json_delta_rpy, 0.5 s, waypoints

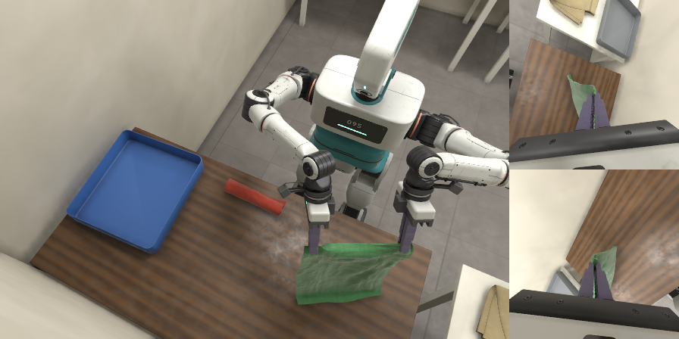R 591 37 395, 45 23 -86, -78 -38 -50, 4. L 484 251 408, 44 23 -87, 77 39 50, 4. Base. Camera 917 47 1371, -42 -23 -87, -45 89 -2

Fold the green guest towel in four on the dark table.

{"right": {"position": {"x": 23.0, "y": -0.9, "z": 33.8}, "rotation": {"roll": 1.1, "pitch": -3.4, "yaw": 2.9}, "grip": 0.00}, "left": {"position": {"x": 12.6, "y": -5.9, "z": 33.3}, "rotation": {"roll": 1.4, "pitch": -3.3, "yaw": 2.5}, "grip": 0.05}, "base": {"forward": -0.2, "left": 0.0, "turn_left": 0.0}}
